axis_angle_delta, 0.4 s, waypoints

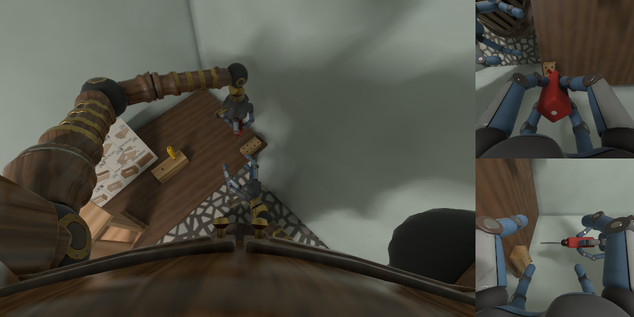R 474 11 169, 90 44 -1, 31 -64 70, 144, tips 0 -82 179, 81 0 179, 0 82 179, -82 1 179. L 649 11 277, -5 -2 -100, 10 99 -3, 35, tips 0 27 178, 27 -1 178, 0 -27 178, -27 0 178. Base. Camera 97 1 1075, 42 1 -91, 2 -100 0

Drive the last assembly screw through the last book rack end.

right position: 0.0 0.0 0.0; rotation: 0.85 -0.10 0.52 0.1; gripper: 14.4; thumb: 0.0 0.0 0.0; index: 0.0 0.0 0.0; middle: 0.0 0.0 0.0; ring: 0.0 0.0 0.0
left position: 4.7 -8.1 -1.9; rotation: 0.26 -0.79 0.56 3.2; gripper: 2.0; thumb: 0.0 -3.3 -2.1; index: -4.6 0.2 -3.4; middle: 0.0 4.8 -3.6; ring: 4.7 -0.1 -3.6
base: 0.0 0.0 0.0
